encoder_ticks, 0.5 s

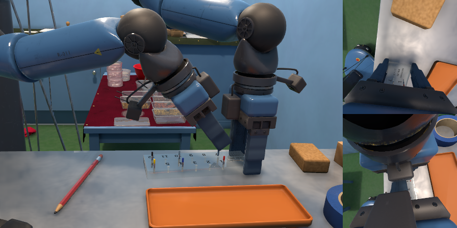R joints -15 16 89 18 -71 -30, 617 -5 48, 45 43 -79, 69 -72 0, 2. L joints -19 48 37 0 -85 -118, 655 19 15, 0 0 -100, 69 -72 0, 60. Torso joints 651. Camera 835 -508 276, -51 80 -32, 83 55 4
1880,2232,3059,2256,1237,1711,2,1834,2598,2467,2050,1078,711,60,651

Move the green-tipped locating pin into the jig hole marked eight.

1896,2200,3107,2264,1215,1702,0,1834,2601,2456,2051,1086,711,50,651
